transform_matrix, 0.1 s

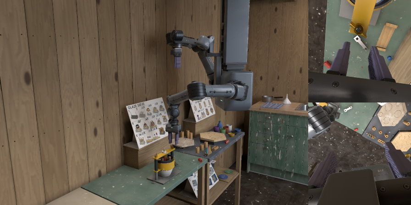R 392 5 693, 0 0 -100, 0 -100 0, 94. L 441 156 190, 1 0 -100, 82 -58 0, 37. Base. Camera 632 1813 774, -4 -98 -18, -100 4 -2
right matrix: 1.000 0.000 0.000 0.392 0.000 -1.000 0.000 0.005 0.000 0.000 -1.000 0.693; gripper: 0.094
left matrix: 0.578 0.816 0.006 0.441 0.816 -0.578 0.003 0.156 0.005 0.003 -1.000 0.190; gripper: 0.037
base: 0.000 0.000 0.000

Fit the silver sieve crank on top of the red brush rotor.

left matrix: 0.436 0.900 0.006 0.437 0.900 -0.436 0.004 0.150 0.006 0.003 -1.000 0.168
